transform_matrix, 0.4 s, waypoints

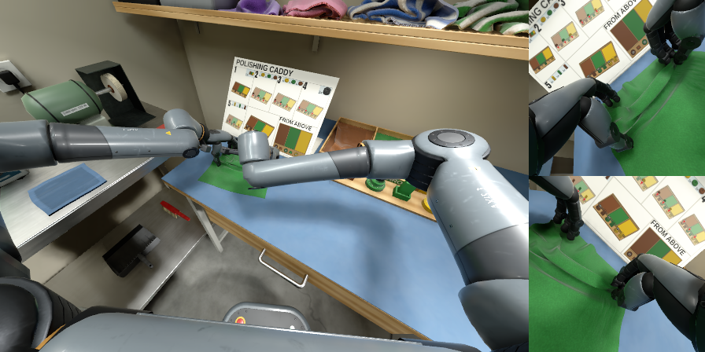R 563 41 837, 3 -1 -100, 95 -31 3, 0, tips 16 45 120, 25 58 124, 6 58 125, -13 52 121. L 622 190 839, 6 -6 -100, -82 56 -8, 74, tips 17 0 123, 27 -89 125, 6 -91 125, -16 -90 121. Base. Head 5 49. Camera 127 6 1297, 66 5 -75, 8 -100 0
right matrix: 0.309 0.950 0.034 0.563 0.951 -0.309 -0.005 0.041 0.006 0.034 -0.999 0.837; gripper: 0.000; thumb: 0.016 0.045 0.120; index: 0.025 0.058 0.124; middle: 0.006 0.058 0.125; ring: -0.013 0.052 0.121
left matrix: -0.567 -0.822 0.059 0.622 -0.824 0.563 -0.061 0.190 0.017 -0.083 -0.996 0.839; gripper: 0.074; thumb: 0.017 0.000 0.123; index: 0.027 -0.089 0.125; middle: 0.006 -0.091 0.125; ring: -0.016 -0.090 0.121
base: 0.000 0.000 0.000
head: 0.082 0.849

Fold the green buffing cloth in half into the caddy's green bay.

right matrix: 0.309 0.951 0.030 0.562 0.951 -0.309 -0.005 0.042 0.004 0.030 -1.000 0.835; thumb: 0.021 0.072 0.105; index: 0.023 0.036 0.114; middle: 0.006 0.046 0.119
left matrix: -0.567 -0.821 0.068 0.628 -0.824 0.563 -0.069 0.188 0.019 -0.096 -0.995 0.838; gripper: 0.063; thumb: 0.017 -0.003 0.124; index: 0.027 -0.087 0.125; middle: 0.006 -0.088 0.125; ring: -0.016 -0.086 0.121
base: 0.000 0.000 -0.001
